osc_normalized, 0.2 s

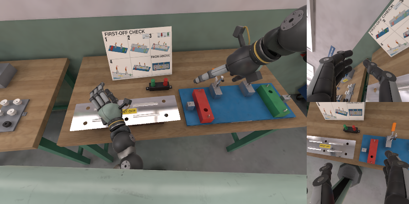R 452 -208 365, 37 23 -90, 34 -93 -10, 126, tips 0 -75 145, 23 74 147, 0 74 147, -23 74 147. L 455 215 266, 87 47 10, 33 -43 -84, 26, tips 0 22 145, 23 -21 147, 0 -21 147, -23 -21 147. Base. Camera 122 0 704, 54 2 -84, 3 -100 0

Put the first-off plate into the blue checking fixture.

[0.002, 0.000, -0.001, 0.000, 0.000, 0.000, -1.00, 0.000, 0.000, 0.000, 0.000, 0.000, 0.000, 0.000, 0.000, 0.000, 0.000, 0.000, 0.000, -0.165, -0.136, -0.252, 0.204, 0.157, -0.095, 0.59, 0.000, 0.000, 0.000, 0.000, 0.000, 0.000, 0.000, 0.000, 0.000, 0.000, 0.000, 0.000, 0.000, 0.000, 0.000]
